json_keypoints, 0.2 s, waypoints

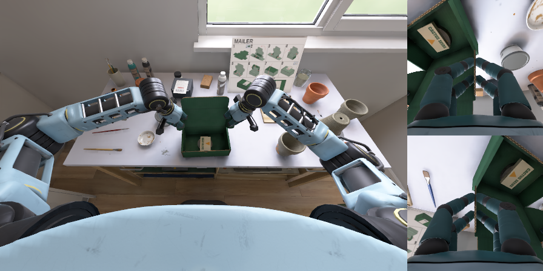R 480 -122 918, 27 14 -95, -46 89 0, 0, tips 19 -6 131, 19 8 131, -19 7 131, -19 -6 130. L 467 116 919, 29 -11 -95, 35 94 0, 0, tips 18 6 131, 19 -7 131, -19 -7 130, -19 7 130. Base. Head 1 60. Camera 120 1 1395, 50 1 -86, 1 -100 0
{"right": {"points": [446.7, -138.7, 1032.3, 484.2, -131.0, 918.2, 475.0, -113.2, 918.1], "thumb": [18.8, -6.0, 130.7], "index": [18.6, 7.5, 130.7], "middle": [-18.6, 7.2, 130.7], "ring": [-18.6, -6.3, 130.2]}, "left": {"points": [432.4, 128.9, 1033.3, 470.2, 125.0, 919.0, 463.3, 106.3, 919.1], "thumb": [18.5, 6.2, 131.1], "index": [18.6, -7.3, 130.7], "middle": [-18.6, -6.9, 130.4], "ring": [-18.6, 6.5, 130.1]}, "base": [0.0, 0.0, 0.000], "head": [0.012, 1.040]}

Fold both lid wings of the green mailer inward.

{"right": {"points": [441.6, -116.0, 1032.4, 477.6, -119.7, 917.6, 473.6, -100.1, 917.4], "thumb": [18.8, 6.2, 124.9], "index": [18.6, -10.8, 121.2], "middle": [-18.6, -11.9, 120.7], "ring": [-18.6, 9.7, 122.2]}, "left": {"points": [430.4, 106.5, 1033.6, 464.7, 113.5, 918.4, 463.0, 93.6, 918.4], "thumb": [18.4, -6.4, 124.7], "index": [18.6, 10.5, 121.0], "middle": [-18.6, 10.6, 120.9], "ring": [-18.6, -10.4, 121.0]}, "base": [0.0, 0.1, 0.000]}
